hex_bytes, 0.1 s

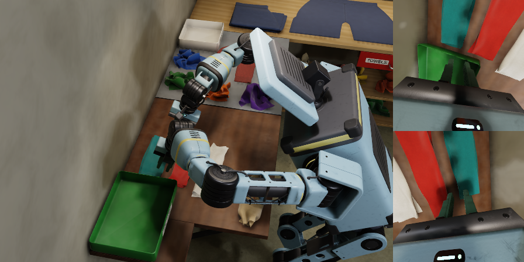R -45 1278 1429, -33 94 -3, -93 -32 20, 24. L -85 1277 1237, -30 95 12, 93 32 -18, 24. Base. Camera 1387, 2 67 75, 100 -3 0

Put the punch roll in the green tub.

800800800800800800C87800800800800800800C867878BD7FB
